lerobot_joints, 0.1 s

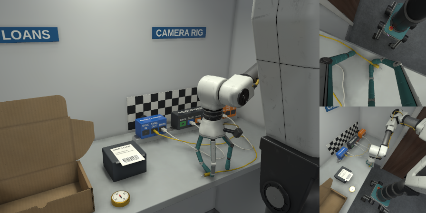R joints 79 38 -123 131 55 -71 15, 350 -101 11, 0 -5 -100, 4 100 -5, 44, tips 0 -69 199, 8 0 198, -9 -1 198. Torso joints 467. Base. Camera -184 349 481, 85 -41 -33, -43 -90 1
{"j1.pos": 78.6, "j2.pos": 37.8, "j3.pos": -123.1, "j4.pos": 130.9, "j5.pos": 55.3, "j6.pos": -71.1, "j7.pos": 14.9, "grip.pos": 25, "thumb_x.pos": 0.0, "thumb_y.pos": -69.0, "thumb_z.pos": 199.4, "index_x.pos": 7.7, "index_y.pos": -0.5, "index_z.pos": 198.1, "middle_x.pos": -9.1, "middle_y.pos": -0.7, "middle_z.pos": 198.2, "t1.pos": 466.9, "forward.pos": 0.0, "left.pos": 0.0, "turn_left.pos": 0.0}

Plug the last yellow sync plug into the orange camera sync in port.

{"j1.pos": 78.4, "j2.pos": 37.8, "j3.pos": -123.2, "j4.pos": 130.7, "j5.pos": 55.2, "j6.pos": -70.9, "j7.pos": 14.9, "grip.pos": 33, "thumb_x.pos": 0.0, "thumb_y.pos": -69.0, "thumb_z.pos": 199.4, "index_x.pos": -18.1, "index_y.pos": 0.0, "index_z.pos": 189.1, "middle_x.pos": 17.7, "middle_y.pos": 0.8, "middle_z.pos": 189.2, "t1.pos": 466.7, "forward.pos": 0.0, "left.pos": -0.1, "turn_left.pos": 0.0}
